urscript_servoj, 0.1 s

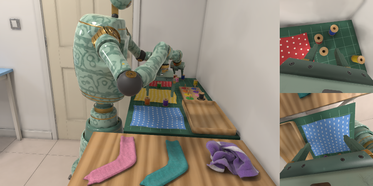R joints 52 59 -46 138 128 -137 30, 341 -250 163, 1 0 -100, -100 0 -1, 110. L joints 39 44 -27 89 55 -118 -59, 539 485 80, 23 53 -82, 92 -39 0, 56. Torso joints 309. Base. Camera 270 -1186 521, -3 93 -36, 100 5 4
servoj([0.9016, 1.0220, -0.8026, 2.4101, 2.2270, -2.3939, 0.5225]) # right
rq_move(0) # right
servoj([0.6740, 0.7632, -0.4730, 1.5614, 0.9617, -2.0555, -1.0322]) # left
rq_move(126) # left
set_torso([0.309])
set_base([0.000, 0.000, 0.0000])

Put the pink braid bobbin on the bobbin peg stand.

servoj([0.6881, 0.7467, -0.4657, 1.5282, 0.9600, -2.0829, -0.9950]) # left
